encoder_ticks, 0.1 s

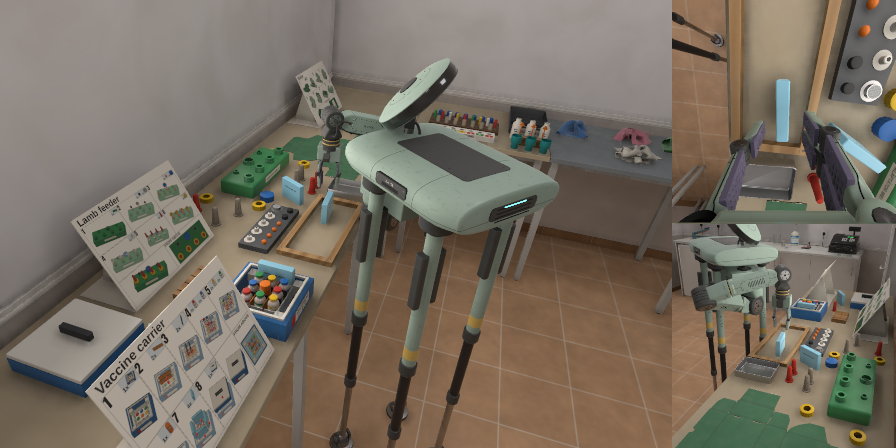R joints 66 107 -54 130 -53 103 -62, 508 29 153, 0 0 -100, 69 72 0, 48. Torso joints 600. Base. Camera -791 899 949, 69 -49 -53, -54 -84 7
2800,3269,1429,3532,1447,3222,1346,48,600,0,0,2048

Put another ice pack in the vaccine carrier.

2801,3264,1422,3542,1439,3216,1351,48,600,0,0,2048
